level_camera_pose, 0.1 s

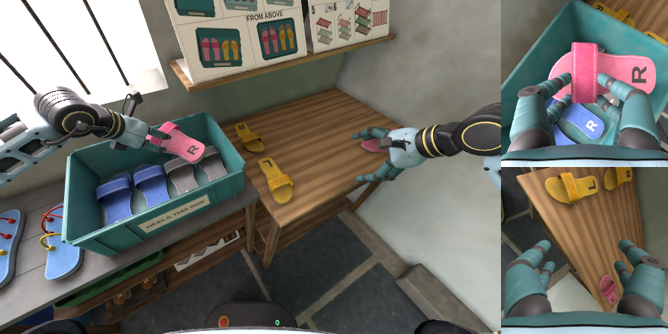R 297 363 334, -31 82 49, -1 -52 86, 94, tips 18 -55 131, 19 56 131, -19 55 131, -19 -55 131. L -265 367 408, 23 79 56, 89 6 -45, 32, tips 19 24 130, 19 -24 130, -19 -24 130, -19 24 130. Base. Head 0 50. Camera 596, 0 77 64, 100 0 0
R574591334469582549499448586094t500500500i500500500m500500500r500500500 L434592352523579556589506455032t500500500i500500500m500500500r500500500 B500500500 E500500

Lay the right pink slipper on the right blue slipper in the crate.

R574591333469582549499448586095 L424599350525581552580512442017t500494498i500509497m500509498r500492498
